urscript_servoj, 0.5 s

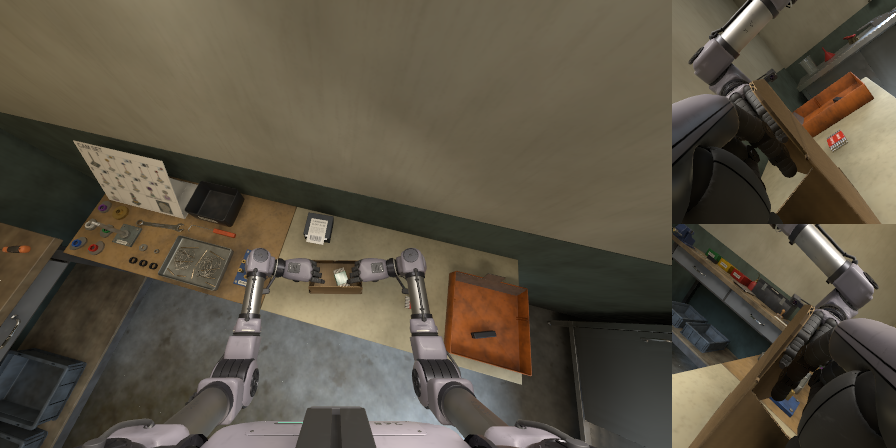R joints -1 1 84 68 -92 -99, 326 -71 170, -5 50 -87, -8 86 50, 24, tips 14 20 124, 23 74 125, 5 44 74, -11 40 66, -27 38 60. L joints -1 2 84 68 -92 -99, 326 74 168, -5 -50 -86, 8 86 -50, 23, tips 15 -20 124, 23 -74 126, 5 -43 74, -11 -40 66, -27 -38 60. Torso joints 773. Base. Head 0 69. Camera 216 0 1020, 36 0 -93, 0 -100 0
servoj([-0.0195, 0.0228, 1.4674, 1.1848, -1.6133, -1.7195]) # right
rq_move(192) # right
set_thumb([0.014, 0.020, 0.124]) # right
set_index([0.023, 0.074, 0.125]) # right
set_middle([0.005, 0.044, 0.074]) # right
set_ring([-0.011, 0.040, 0.066]) # right
set_little([-0.027, 0.038, 0.060]) # right
servoj([-0.0189, 0.0289, 1.4615, 1.1922, -1.6095, -1.7276]) # left
rq_move(193) # left
set_thumb([0.015, -0.020, 0.124]) # left
set_index([0.023, -0.074, 0.126]) # left
set_middle([0.005, -0.043, 0.074]) # left
set_ring([-0.011, -0.040, 0.066]) # left
set_little([-0.027, -0.038, 0.060]) # left
set_torso([0.773])
set_base([0.000, 0.000, 0.0000])
set_head([0.0010, 1.2000])

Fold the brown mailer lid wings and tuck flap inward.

servoj([-0.0558, 0.1007, 1.6070, 1.2695, -1.6389, -1.5569]) # right
rq_move(198) # right
set_thumb([0.015, 0.021, 0.124]) # right
set_index([0.023, 0.068, 0.125]) # right
set_middle([0.005, 0.044, 0.075]) # right
servoj([-0.0399, 0.1049, 1.5845, 1.2756, -1.6512, -1.5695]) # left
rq_move(200) # left
set_thumb([0.015, -0.021, 0.124]) # left
set_index([0.022, -0.069, 0.126]) # left
set_ring([-0.011, -0.041, 0.066]) # left
set_little([-0.027, -0.038, 0.059]) # left
set_base([0.000, 0.000, 0.0001])
